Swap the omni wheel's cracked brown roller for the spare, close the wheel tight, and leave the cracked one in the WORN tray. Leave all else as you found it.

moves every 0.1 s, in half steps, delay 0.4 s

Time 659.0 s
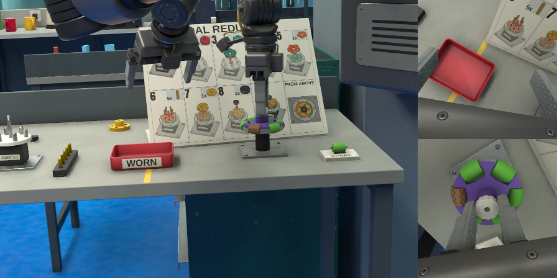C515 R523573582500600500503500600025e577474572 L470553572476576561593500537110e454506478

R500494500500376500500
R499494498500376500500e497478492
R499492498500384500500
R499492498500420500500
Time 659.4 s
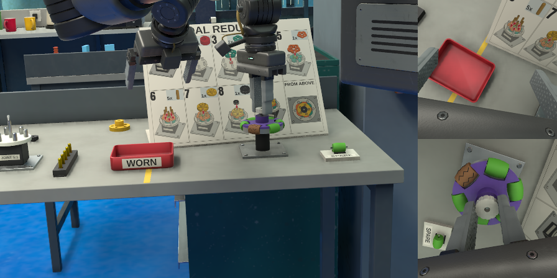C515 R523573583500600500430500572025e577475572 L470553572476576561593500537110e454506478

hold
R500492500500492500500
hold
hold
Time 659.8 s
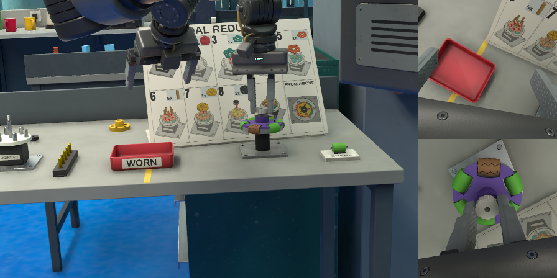C515 R523573583500600500400500507025e576471571 L470553572476576560593500537110e454506478

hold
R500494500500500500510
R499496498500508500508
R499496498500546500500
R502500499500590500500
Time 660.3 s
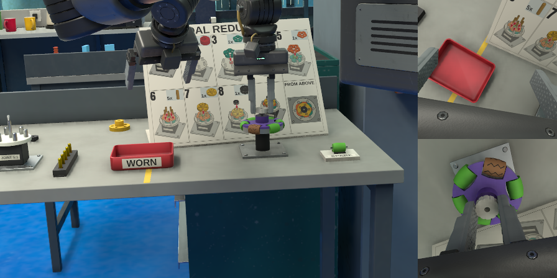C515 R523573583500600500400500504025e576471571 L470553572476576560593500537110e454506478

R502504499500620500500
R503504500500628500500
R502502499500628500500
R502500499500626500500
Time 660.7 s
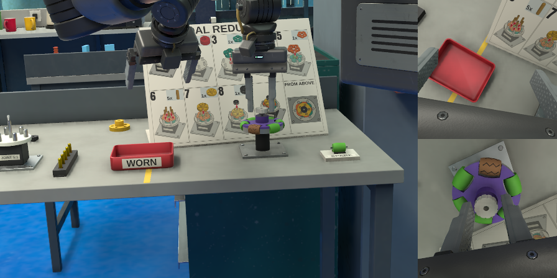C515 R522573582500600500405500530033e577473571 L470553572476576561593500537110e454506478

R500500500500628500500
R500500500500628500500
R500502500500626500500e502516503
R500500500502626499500
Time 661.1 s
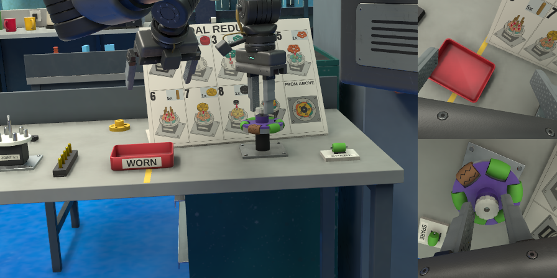C515 R523573583500600500458500591033e579479574 L470553572476576561593500537110e454506478

R502500499502626499500e501502502
R500500497500626500500e499500498
R500500500501628502500e504496502
R500500500500628500500e500500500
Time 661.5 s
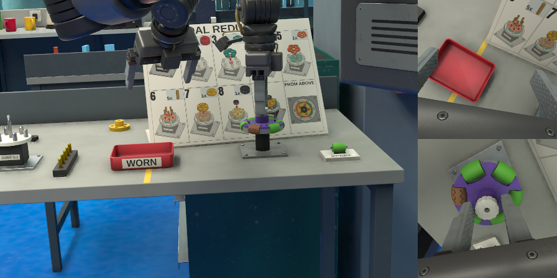C515 R522573583500600500539500592033e579483575 L470553572476576561593500537110e454506478

R502502499500626500500e499500498
R500498500500628500500e500500500
R502500499500626500500e499498498
R500500500500620500500
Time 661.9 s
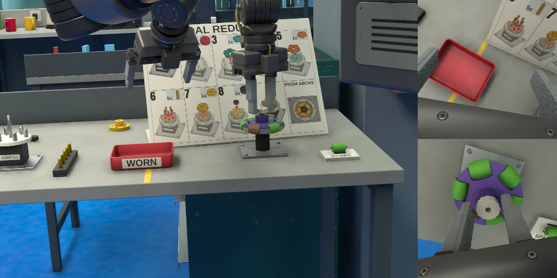C515 R523574582500600500594500533033e580483575 L470553572476576560593500537110e454506478

R500500500500580500500e500502500
R500502500500538500500
hold
R500498500
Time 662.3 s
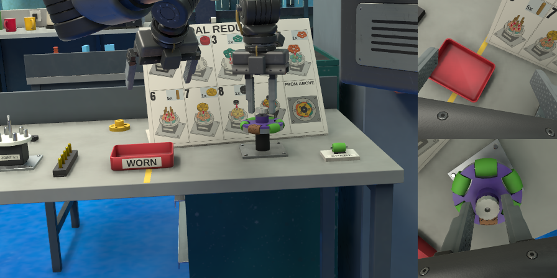C515 R523573583500600500588500453033e580483575 L470553572476576561593500537110e454506478

hold
R502498499500498500483
hold
R500500500500500500500
hold
